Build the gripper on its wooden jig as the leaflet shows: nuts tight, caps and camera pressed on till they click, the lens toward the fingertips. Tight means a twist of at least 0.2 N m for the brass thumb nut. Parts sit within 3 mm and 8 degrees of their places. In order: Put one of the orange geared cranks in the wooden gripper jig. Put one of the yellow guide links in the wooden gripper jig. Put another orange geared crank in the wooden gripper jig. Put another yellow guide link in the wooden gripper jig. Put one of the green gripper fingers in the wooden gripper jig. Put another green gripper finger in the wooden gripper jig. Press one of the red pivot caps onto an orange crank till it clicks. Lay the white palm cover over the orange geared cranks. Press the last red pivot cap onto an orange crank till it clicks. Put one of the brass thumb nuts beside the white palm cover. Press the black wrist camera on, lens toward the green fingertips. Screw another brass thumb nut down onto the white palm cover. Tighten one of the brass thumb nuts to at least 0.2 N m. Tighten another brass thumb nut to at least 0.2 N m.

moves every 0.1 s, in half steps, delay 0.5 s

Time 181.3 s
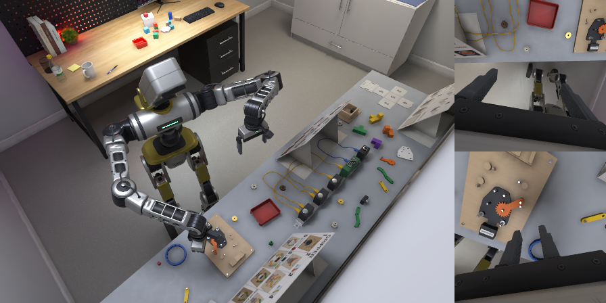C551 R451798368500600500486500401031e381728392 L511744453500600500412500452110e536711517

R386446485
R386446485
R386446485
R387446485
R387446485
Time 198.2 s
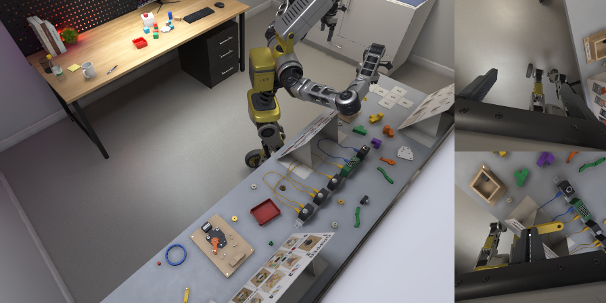C551 R648744534500600500521500402004e609708477 L634744663500600500511500401110e584711711

R499500498 L501500497 B500500456
R499500496 B500500444
B500500438
B500500440
L500500500 B500500448
B500500461
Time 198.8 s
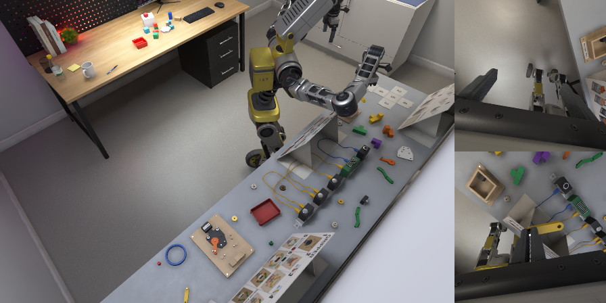C551 R644744527500600500514500401004e600708473 L639744657500600500504500400110e592711708

B500500479
R501500502 B504500494
R501500504 L500500504 B512500501
B518500502
B515500501
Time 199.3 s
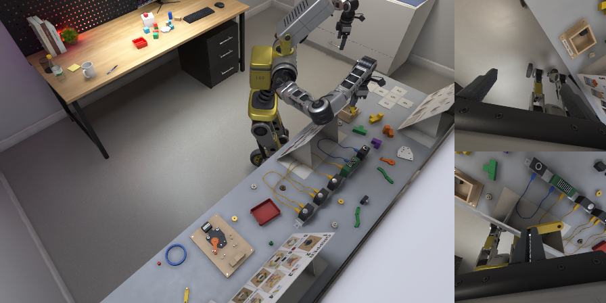C551 R629744509500600500493500400004e576708464 L651744637500600500484500401110e616711697

B507500498
B500500492
R496498500499500498500 B499500483
B499500474
L503500497 B500500466
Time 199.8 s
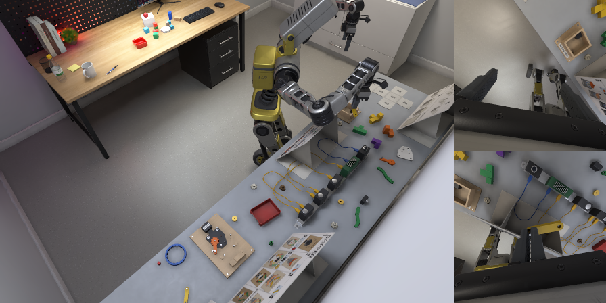C551 R635745507499600500493500400004e581708463 L658745635500600500483500401110e622711695

B500500459
B500500452
R499500498 B500500445
B500500438
L499500498 B500500432
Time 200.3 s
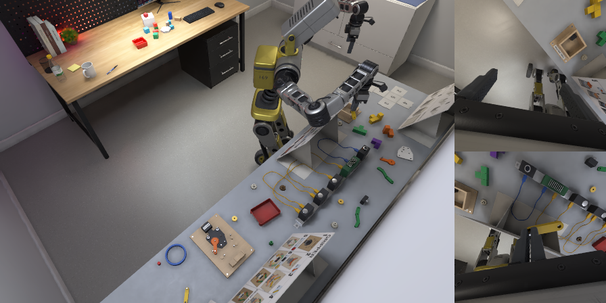C551 R629744502500600500485500401004e571708462 L660744628500600500476500403110e630711690

B500500428
B500500424
B500500421
R498500501 B500500419
B500500418
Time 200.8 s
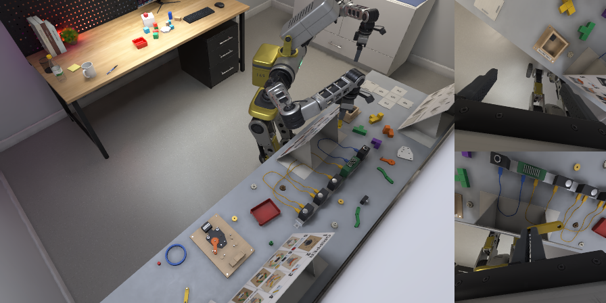C551 R608744488500600500464500407004e544708461 L666744604500600500455500410110e650711671

L500500500 B500500417
B500500417
B500500419
B500500422
L500500500 B500500425
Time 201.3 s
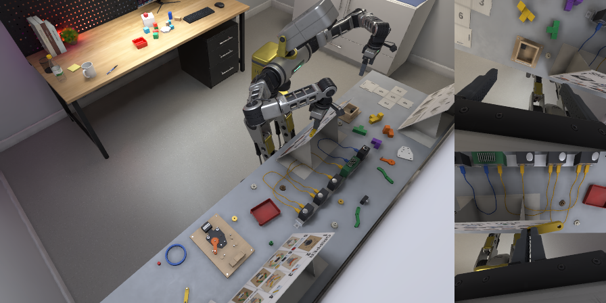C551 R576744476500600500438500421004e507709470 L666744570500600500431500428110e671711639

B500500429
B500500435
B500500440
B500500446
R502500499 L501500502 B500500453
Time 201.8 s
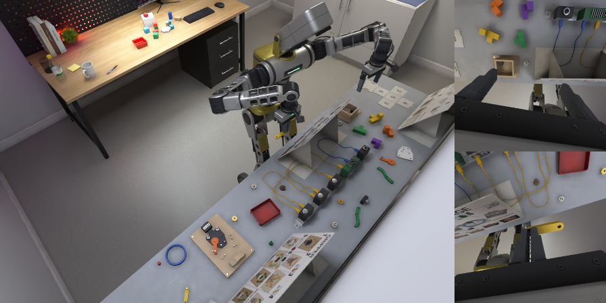C551 R539744475500600500416500445004e474709489 L655744535500600500411500454110e681711602

B500500461
B500500469
B500500478
B500500486
R502500499 L503500501
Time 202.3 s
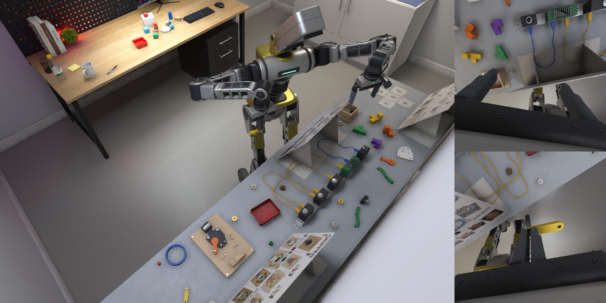C551 R517744481500600500407500464004e455709509 L642744516500600500404500473110e681711574

hold
hold
hold
hold
L507508497500502500460
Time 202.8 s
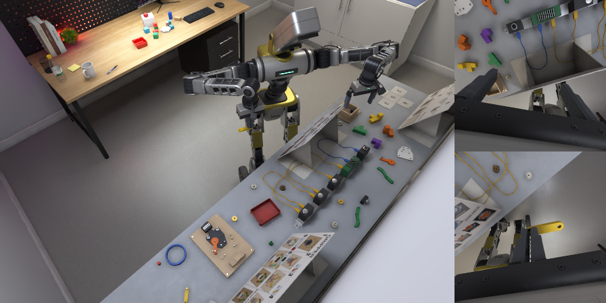C551 R510744483500600500405500469004e449708516 L637744511500600500402500479110e680711565

L517520494500506500460
L533540490500514500460
L547558484500520500460
L560574477500524500460
L569584474500528500483
L576590474500530500500
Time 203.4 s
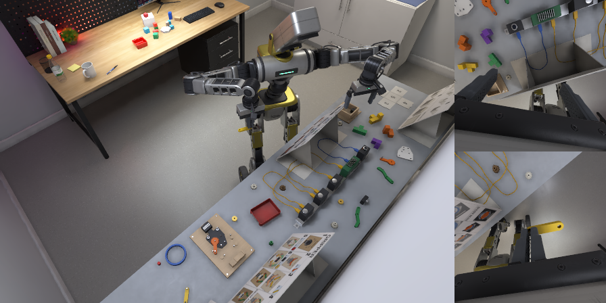C551 R511744483500600500405500469004e450708516 L639745510500600500402500480095e680712566

L576590474500530500500
L576590474499530498500e503524503
L575590472497530499500e501518497
L573590472497530499500
L573590472497530499500
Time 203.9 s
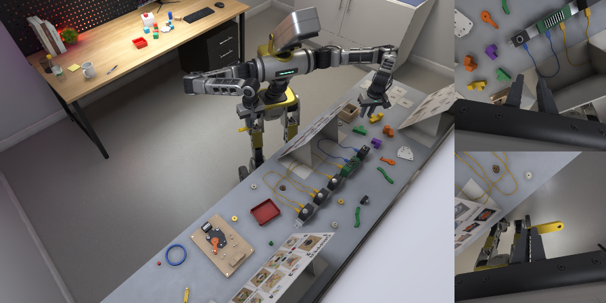C551 R511744483500600500405500469004e450708516 L656766504499600500400499504024e683722570

L571586473500528500500
L565580475500526500500
L550570479497522499500
L535562485497516499500
L520552490
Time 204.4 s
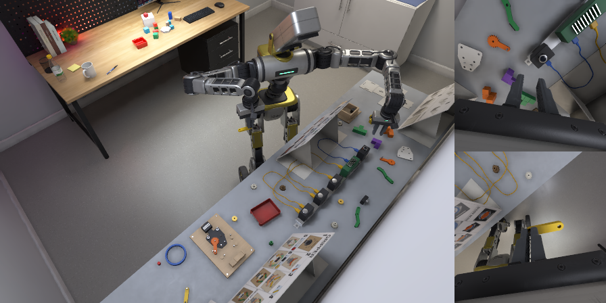C551 R511744483500600500405500469004e450708516 L674788498500600500404500529024e684728568

L507546495
L501532497
L500520500
Le499494498
hold
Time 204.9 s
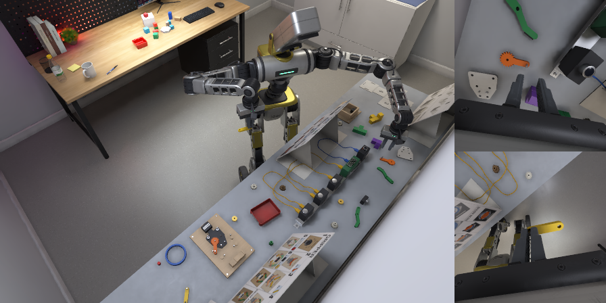C551 R511744483500600500405500469004e450708516 L688808493500600500412500547024e681735562

L499500498500502500500
hold
L500500500500500500500
L500500500
L500504500
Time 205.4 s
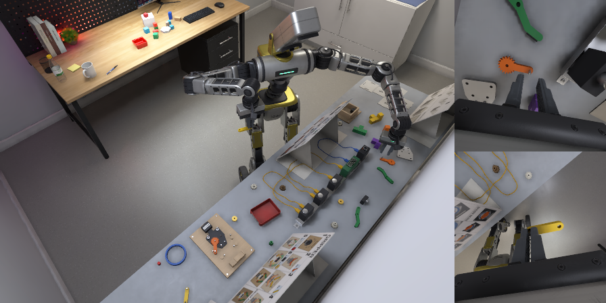C551 R511744483500600500405500469004e450708516 L688814493500600500412500547024e681735560

L500512500
L500524500
L500534500
L502538499
L503538501
L501528502
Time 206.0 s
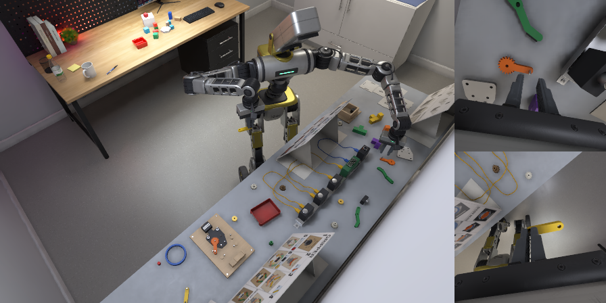C551 R511744483500600500405500469004e450708516 L688816492500600500412500548024e681736560

L500518500
hold
hold
hold
L500500500500500500476
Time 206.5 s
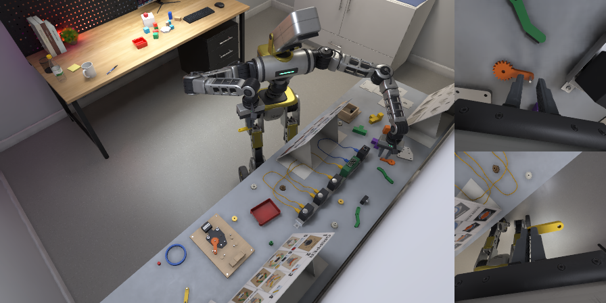C551 R511744483500600500405500469004e450708516 L689825493500600500412500548024e679740558

hold
hold
hold
hold
hold
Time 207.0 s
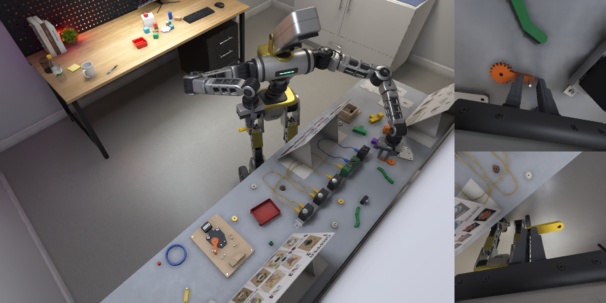C551 R511744483500600500405500469004e450708516 L689826493500600500412500548015e679741557

L500488500
L500472500
L500446500
L496428500
L482418498
L464418496e508464514
L438424495e505466507
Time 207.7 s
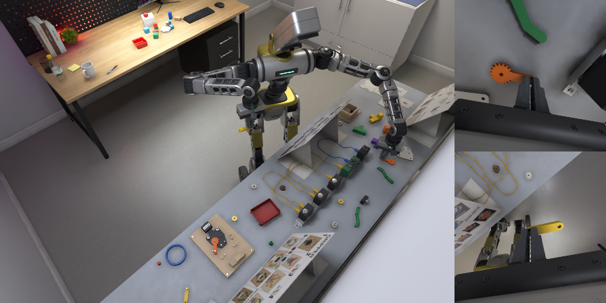C551 R511744483500600500405500469004e450708516 L689823492500600500412500548004e680739558

L416432493e499474498
L401434492e496478489
L392432492e492478478
L388432491e487472471
L388432491
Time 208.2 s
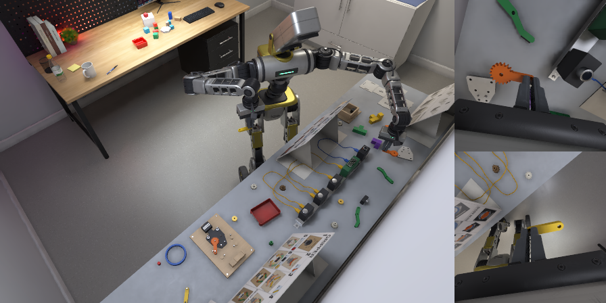C551 R511744483500600500405500469004e450708516 L681802492500600500412500548004e682731562

L388432491
L388432491
L389432490
L389432490e458460445
L388432491e451456444
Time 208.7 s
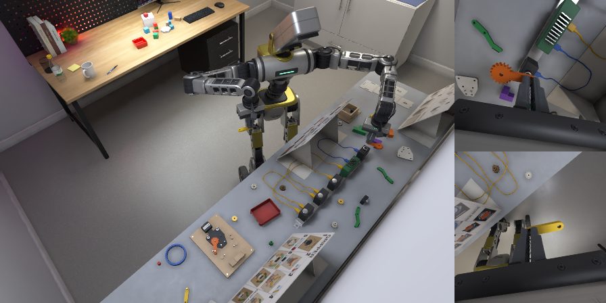C551 R511744483500600500405500469004e450709516 L649782490500600500412500548004e679724557

L389432490e442456443
L389432490e436458445
L391432490e430458450
L401438492
L414448494
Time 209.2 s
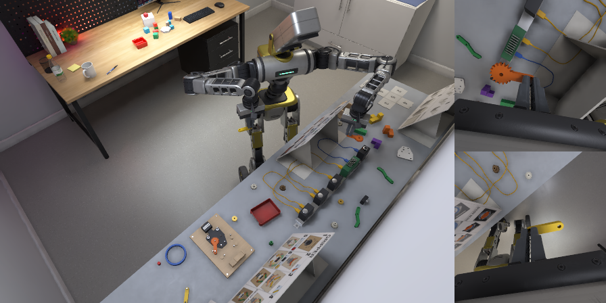C551 R511744483500600500405500469004e450708516 L622765487500600500412500548004e669715542

L438462495
L463478497
L484490497
hold
hold
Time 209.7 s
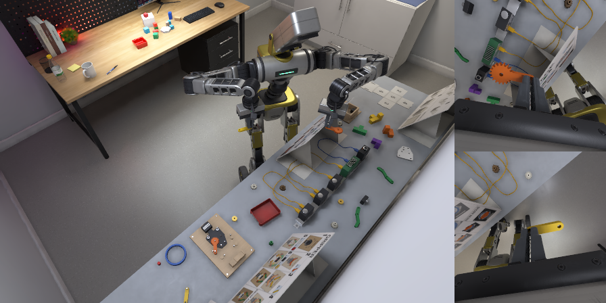C551 R511744483500600500405500469004e450708516 L593747485500600500412500548004e651704529

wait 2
B500500498
B499500492
B497500484
B495500475
L498498501 B493500466
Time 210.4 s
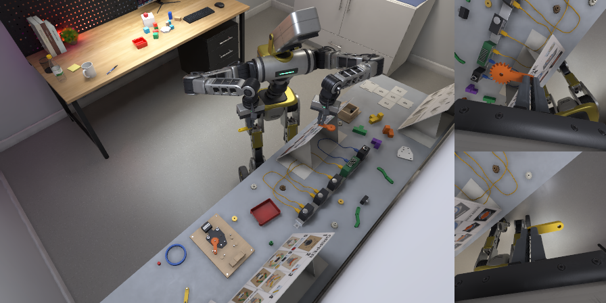C551 R511744483500600500405500469004e450708516 L590745485500600500412500548004e647703528

R498500501 B492500457
L498500501 B491501450
L498500501 B490501444
B488501438
R499500503 B487500432
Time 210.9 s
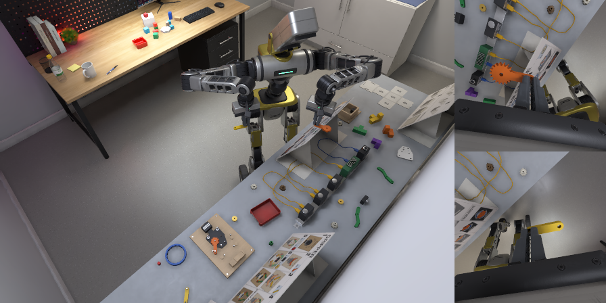C551 R503744488500600500403500476004e444708526 L582745484500600500416500554004e642703523

L498500501 B487501427
B486501423
L500500500500502500500 B485501420
B485501419
B485501418
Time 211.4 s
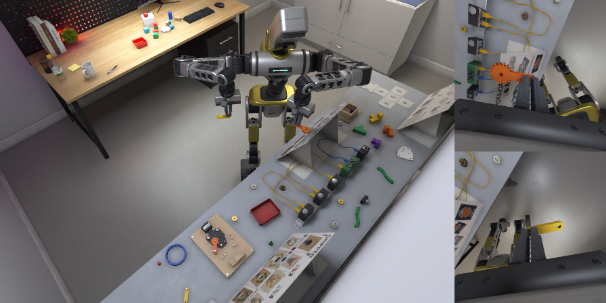C551 R479744511500600500400500501004e433709557 L555745487500600500432500573004e625703511

B485501418
B485501419
B486501421
B486501424
B487501427
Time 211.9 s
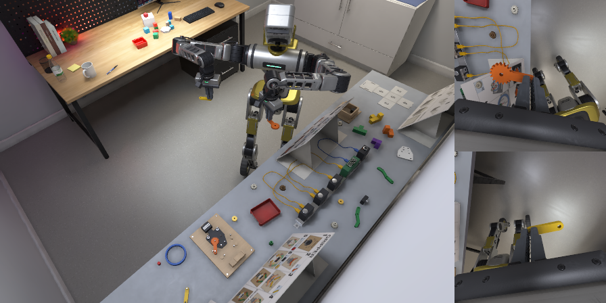C551 R459744545500600500405500531004e429709603 L524745500500600500457500590004e598703502

B487501432
B488501438
B490501444
B491500451
R499500498 B492500459
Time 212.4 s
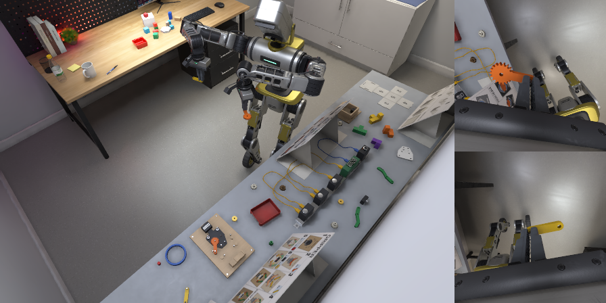C551 R451744581500600500417500556004e438709646 L500745520500600500485500599004e571703501

B494500467
L501500497 B496500475
R500500496 B497500484
L501500497500498500500 B499500493
B503500498
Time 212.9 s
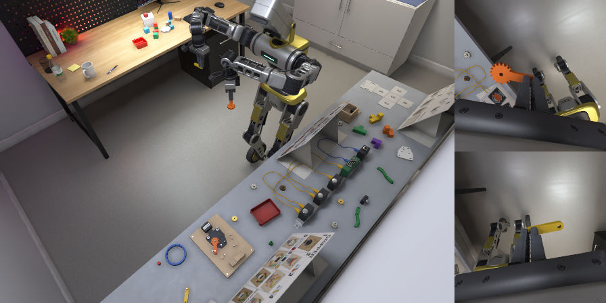C551 R451744604500600500429500570004e452709674 L488745535500600500502500600004e553703504

B509500500
B516500500
B524500500
B531500500
B538500500
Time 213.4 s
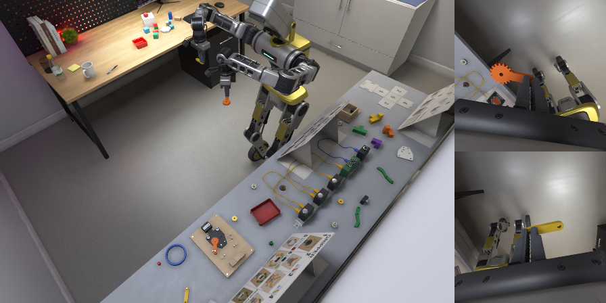C551 R451744610500600500432500574004e456709680 L485745539500600500507500600004e548703505

B544500500
B550500500
B555500500
B560500500
B564500501
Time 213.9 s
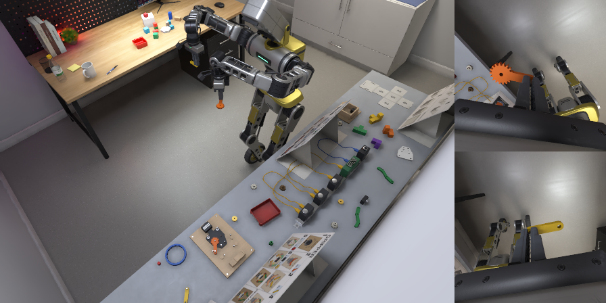C551 R438744601500600500432500574004e445709672 L473745530500600500507500600004e537703497

B567500501
B569500500
B571500500
B572500500
B572500500
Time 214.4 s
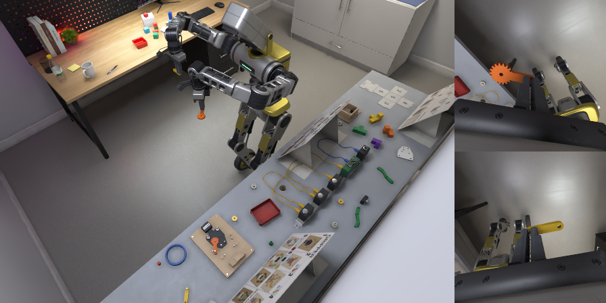C551 R413744582500600500432500574004e420709653 L447745511500600500507500600004e512703479

B572500500
B570500501
B568500501
B565500500
B561500500
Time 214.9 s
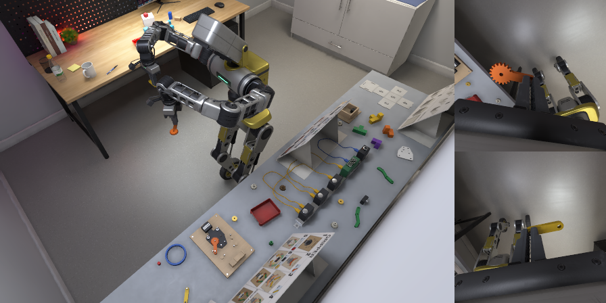C551 R385744561500600500432500574004e389709630 L419745490500600500507500600004e482703456

B557500500
B552500500
B546500500
B540500500
B534500500
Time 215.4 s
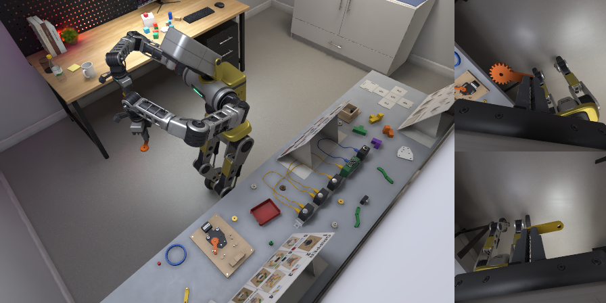C551 R353744537500600500432500574004e360709608 L388745466500600500507500600004e453703434

B527500500
B520500500
B512500500
hold
B501500504
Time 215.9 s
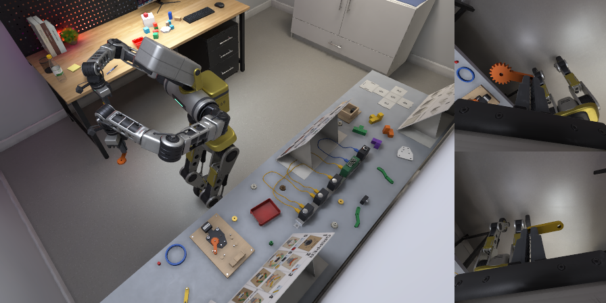C551 R335744523500600500432500574004e341709594 L370745452500600500507500600004e434703419

B502500511
B505500519
B508501526
R499500498 B510501534
L501500497 B511500541
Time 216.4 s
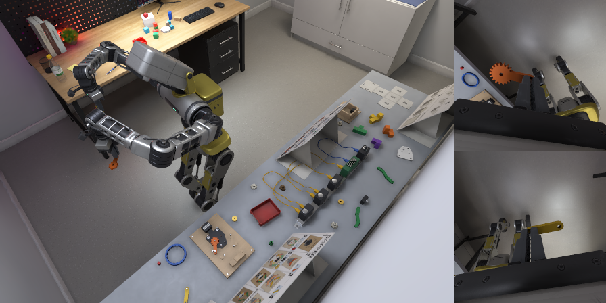C551 R332744520500600500432500573004e336709590 L367745449500600500506500600004e429703416

R501500497 B512500548
B514501554
L502500499 B515501559
B517501564
R499500498 B518501569
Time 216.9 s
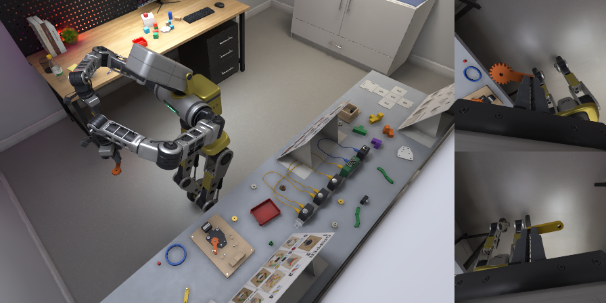C551 R330744505500600500424500565004e327708575 L372745439500600500495500600004e438703412

R499500498 B519501574
B519501577
L502500499 B520502580
B521502582
B521502583
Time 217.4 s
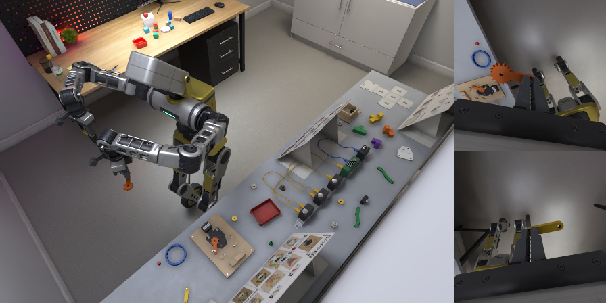C551 R332744470500600500410500544004e312708540 L390745416500600500470500595004e458703407

B521501584
B521501584
B522502583
B521502581
B520502579
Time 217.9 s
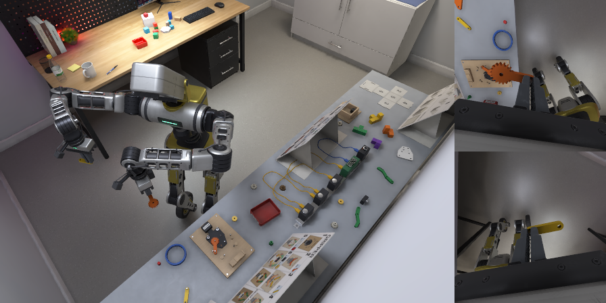C551 R344744434500600500402500518004e306708492 L414745398500600500445500584004e485703409

B519501576
B518501572
B517501567
B516501563
B515501557
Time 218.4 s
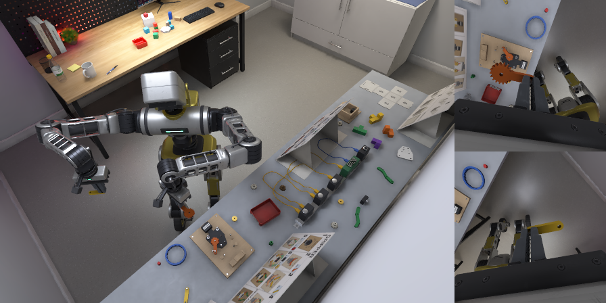C551 R372744396500600500401500484004e315708443 L450745386500600500421500561004e510703418

L498500501 B513500551
R498500501 B512500545
B510500538
B508501531
L500500500 B506500524
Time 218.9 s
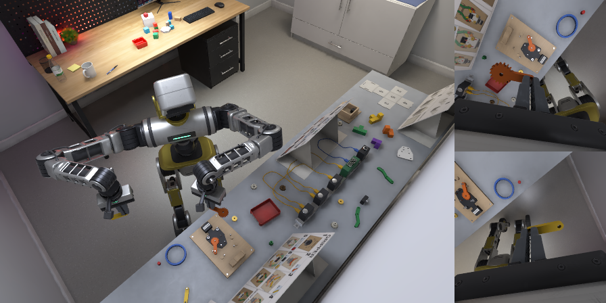C551 R398744376500600500408500461004e332708407 L476745385500600500408500540004e528703431

B504500516
R496500501 L497500499 B502500508
hold
hold
hold
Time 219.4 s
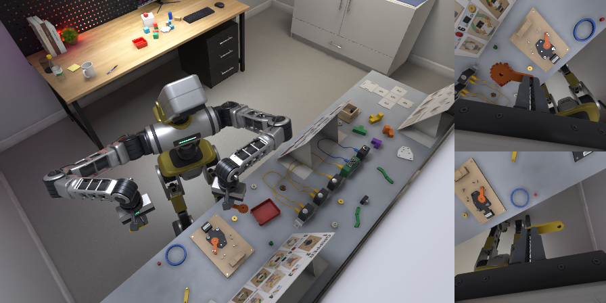C551 R412744369500600500413500451004e345708389 L489745387500600500404500529004e536703440

hold
L500508500500510500500
L498516501500522500500
L498530501500544500500
L497544499500562500500
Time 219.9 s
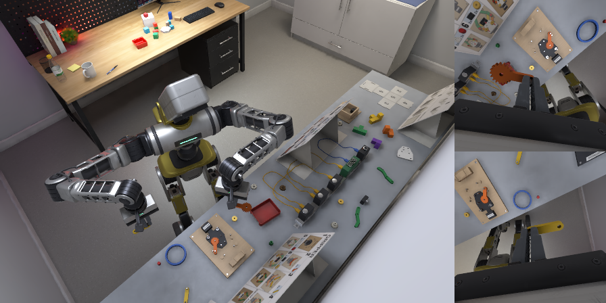C551 R413744369500600500414500450004e346709388 L490745387500600500404500528004e536703441

L497558499500578500500
L496564500500588500500e508536493
L496564500500592500500e506534493
L496564500500592500500e506538493
L496566501500592500500e507540495
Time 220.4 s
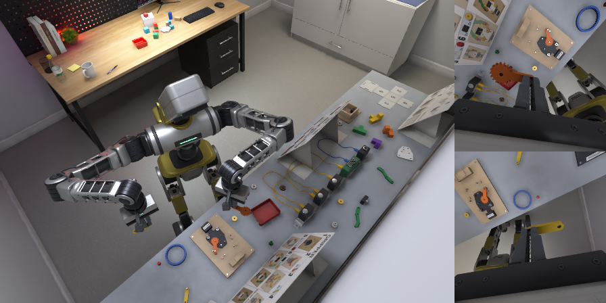C551 R413744369500600500414500450004e346709388 L489753387500600500421500561004e538707440

L496566500498594501500e504542494
L496566500498594501500e502538495
L494566500500592500500
L494566500500592500500
L496564500500594500500
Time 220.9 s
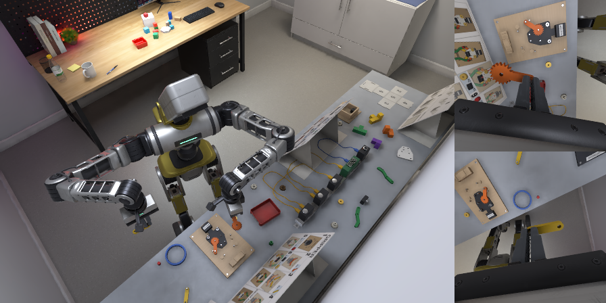C551 R413744369500600500414500450004e346709388 L488769387500600500486500599004e539718438

L496564500498594501500e499532496
L496566501498592501500e497528497
L496564501500590500500e497530499
L496562501500586500500e494528496
L496558500498572501500
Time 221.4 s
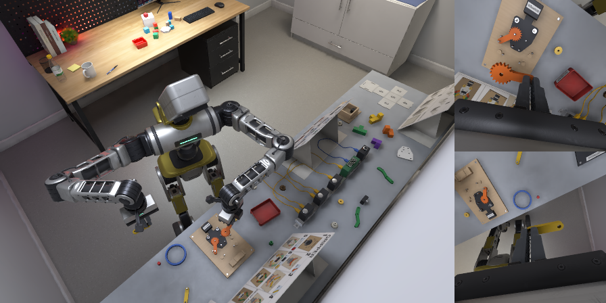C551 R413744369500600500414500450004e346709388 L487787387500600500567500574004e540729436

L497554499500554500500
L500550500500534500500
L498548501500516500500
L500538500
L500524500
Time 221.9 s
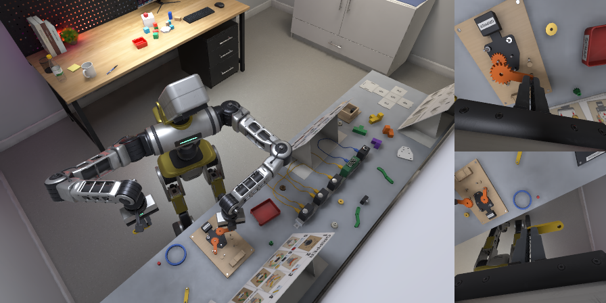C551 R413745369500600500414500450004e346709388 L486804387500600500600500504004e538736435

L500510500
hold
hold
L500502500
L500504500498500501500
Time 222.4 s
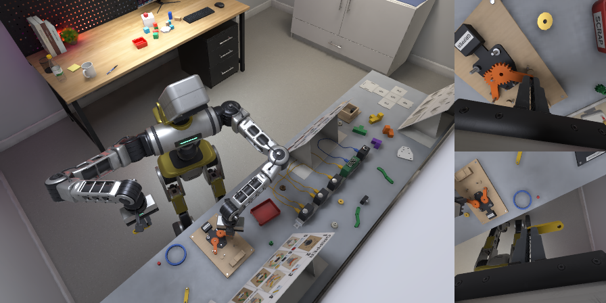C551 R413744369500600500414500450004e346709388 L486815387500600500599500488004e537742435

L500508500
L500510500
L502512499
L500512500
L500512500
L500510500
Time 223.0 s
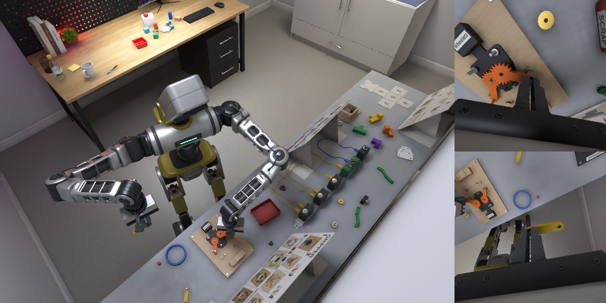C551 R413744369500600500414500450004e346709388 L486817387500600499599500488004e537743435

L500512500
L500512500
hold
L500502500
hold
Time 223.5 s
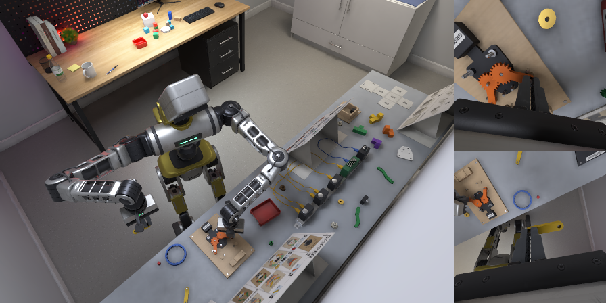C551 R413744369500600500414500450004e346709388 L486820387500600499599500488004e536745435

hold
R509508501500502500500 L500500500500500500510
R523518504500506500500 L500498500500500500509
R545534506500510500500 L500490500
R564550510500514500500 L500476500
R580566513499520498500 L501454502
R590574513499522498500 L505436502500498500500
